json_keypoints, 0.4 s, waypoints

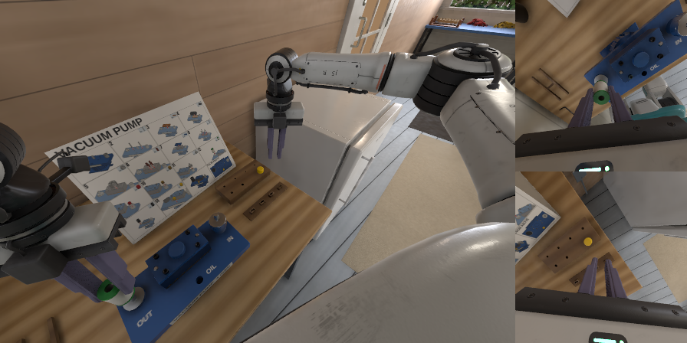R 537 -279 918, 0 0 -100, -40 -92 0, 17. L 315 152 953, -17 3 -98, -17 -99 0, 32. Base. Camera 143 -34 1312, 63 -29 -72, -42 -91 0
{"right": {"points": [536.9, -278.7, 1038.2, 544.3, -261.6, 918.2, 529.4, -295.7, 918.2]}, "left": {"points": [335.5, 147.9, 1070.9, 310.5, 125.9, 952.7, 319.3, 177.4, 952.8]}, "base": [0.0, 0.0, 0.000]}

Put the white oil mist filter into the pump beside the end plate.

{"right": {"points": [536.9, -278.8, 1038.3, 544.4, -261.7, 918.3, 529.5, -295.8, 918.3]}, "left": {"points": [335.2, 147.0, 1066.7, 310.5, 126.9, 948.5, 318.7, 174.8, 948.6]}, "base": [-0.2, -0.1, 0.000]}
